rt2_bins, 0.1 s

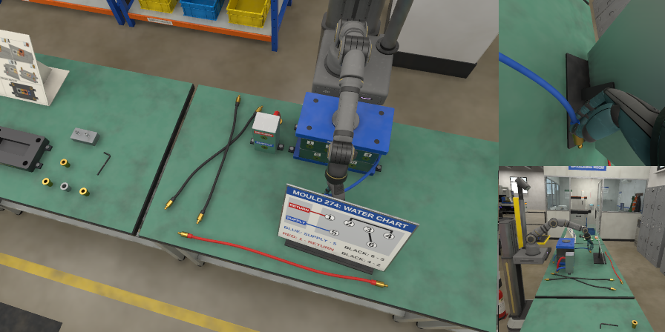R 636 34 119, -12 -33 -94, 81 52 -28, 7, tips 13 27 104, 18 48 107, 3 47 105. Base. Camera 1066 -46 1268, -38 -16 -91, -25 97 -7

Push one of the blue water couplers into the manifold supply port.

0 127 112 128 127 130 123 255 128 128 128 128 128 128 128 128 128 128 128 128
